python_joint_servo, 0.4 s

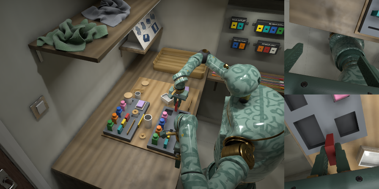R joints 111 42 -94 120 -119 108 -39, 435 -154 116, 0 -2 -100, 99 -13 0, 15. L joints 145 70 -101 139 164 -121 112, 318 266 231, 0 0 -100, 0 -100 0, 110. Torso joints 238. Base. Camera 267 797 1058, 29 -68 -67, -93 -37 -3
right.servo_j([1.930, 0.725, -1.638, 2.098, -2.075, 1.890, -0.682])
right.gripper.move(0.015)
left.servo_j([2.528, 1.214, -1.755, 2.430, 2.855, -2.119, 1.961])
left.gripper.move(0.110)
torso.move(0.238)
base.move(0.000, 0.000, 0.000)

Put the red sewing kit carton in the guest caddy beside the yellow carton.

right.servo_j([1.895, 0.373, -1.596, 1.940, -2.077, 1.888, -0.566])
right.gripper.move(0.013)
left.servo_j([2.527, 1.216, -1.755, 2.430, 2.855, -2.119, 1.960])
